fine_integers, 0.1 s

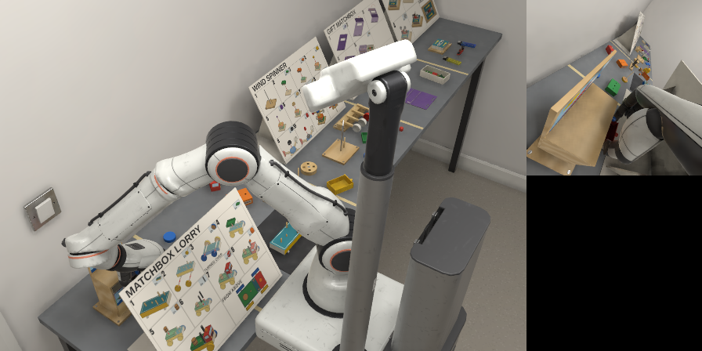R 501 228 83, -8 4 -100, -3 -100 -3, 29, tips 22 32 177, 21 102 178, 9 63 92, -14 60 82, -31 58 74. Base. Camera -308 801 1279, 44 -61 -66, -82 -57 -2
50096,22757,8255,-31039,408,1193,2878,2154,3227,17677,2110,10159,17825,915,6310,9165,-1396,6041,8197,-3054,5815,7447,0,0,0

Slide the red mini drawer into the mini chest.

50701,22659,8256,-31093,516,-531,3195,2154,2927,17677,2110,10359,17825,914,6306,9123,-1423,6070,8119,-2999,5808,7460,0,-2,1
